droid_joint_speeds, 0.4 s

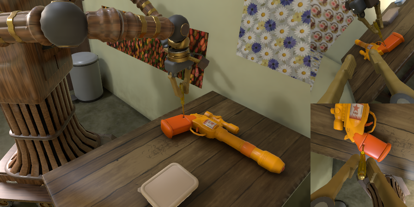R joints 99 17 70 61 101 73 90, 615 -127 149, 13 1 -99, -73 -68 -10, 12. L joints 107 26 37 78 59 -39 20, 616 58 204, 35 -90 -24, -88 -23 -41, 28. Torso joints 114. Camera 570 -762 521, -6 83 -55, 100 6 -1

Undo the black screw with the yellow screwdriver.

[-0.03, 0.01, 0.06, 0.00, -0.05, 0.05, -1.57, 1.00, 0.00, 0.00, 0.00, 0.00, 0.00, 0.00, 0.00, 0.72, 0.000]
